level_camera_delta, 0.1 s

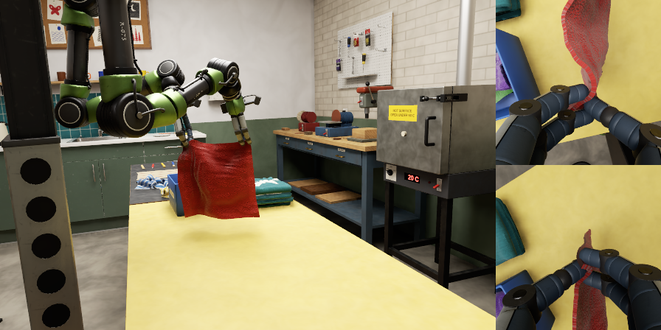R -12 125 1197, 24 97 7, -7 9 -99, 0, tips 0 0 143, 12 10 146, -12 10 145. L -206 126 1214, 23 97 7, -7 9 -99, 0, tips 0 14 142, 12 1 145, -12 9 141. Base. Camera 1227, -1 17 99, 100 4 0

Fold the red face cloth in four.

R500500500t500521487i500481491m500483492 L500500500500500500501t500482491i500518490m500508495 B500500500
